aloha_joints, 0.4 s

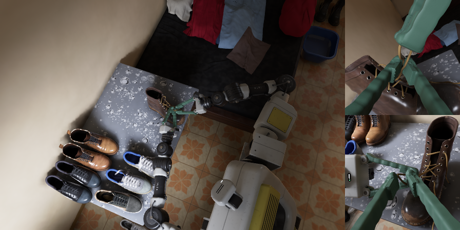R joints 134 99 -83 139 -37 -10 103, 584 -398 193, 81 36 -47, 40 -91 0, 14. L joints 109 -12 -88 67 3 0 -156, 625 -403 154, 21 -98 0, -70 -15 -70, 2. Torso joints 207. Camera 352 135 1540, 17 -34 -93, -93 -38 -4
[1.909, -0.204, -1.538, 1.169, 0.046, -0.001, -2.715, 0.01, 2.342, 1.731, -1.457, 2.418, -0.653, -0.169, 1.806, 0.11, 0.207]

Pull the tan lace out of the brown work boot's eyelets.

[1.908, -0.204, -1.538, 1.169, 0.047, 0.000, -2.715, 0.00, 2.376, 1.746, -1.346, 2.426, -0.808, -0.091, 1.922, 0.11, 0.207]
